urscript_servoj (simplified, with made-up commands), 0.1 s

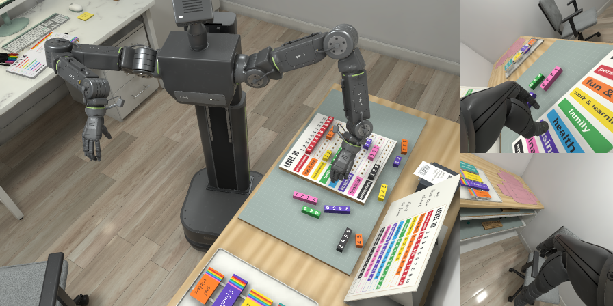R joints 144 76 -130 137 76 -72 63, 420 -259 1083, 0 0 -100, 100 0 0, 81, tips 13 -10 103, 18 89 104, 3 90 105, -11 90 102, -24 88 86. L joints -3 124 -66 108 39 31 45, 277 522 897, -1 0 -100, -91 41 1, 15, tips 13 -20 104, 13 -59 106, 5 -36 62, -9 -34 55, -18 -33 50. Torso joints 720. Base. Camera 1250 436 2099, -64 -19 -75, -21 97 -8
right: servoj([2.5174, 1.3203, -2.2609, 2.3978, 1.3207, -1.2509, 1.0921])
right: rq_move(0)
right: set_thumb([0.013, -0.010, 0.103])
right: set_index([0.018, 0.089, 0.104])
right: set_middle([0.003, 0.090, 0.105])
right: set_ring([-0.011, 0.090, 0.102])
right: set_little([-0.024, 0.088, 0.086])
left: servoj([-0.0462, 2.1717, -1.1471, 1.8891, 0.6816, 0.5343, 0.7845])
left: rq_move(207)
left: set_thumb([0.013, -0.020, 0.104])
left: set_index([0.013, -0.059, 0.106])
left: set_middle([0.005, -0.036, 0.062])
left: set_ring([-0.009, -0.034, 0.055])
left: set_little([-0.018, -0.033, 0.050])
set_torso([0.720])
set_base([0.000, 0.000, 0.0000])

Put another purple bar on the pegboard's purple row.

right: servoj([2.5180, 1.3213, -2.2607, 2.3986, 1.3212, -1.2514, 1.0919])
left: servoj([-0.0635, 2.0961, -0.9355, 1.8762, 0.8658, 0.1967, 0.9635])
left: rq_move(208)
left: set_thumb([0.013, -0.020, 0.105])
left: set_index([0.012, -0.059, 0.106])
set_base([0.000, 0.000, -0.0002])
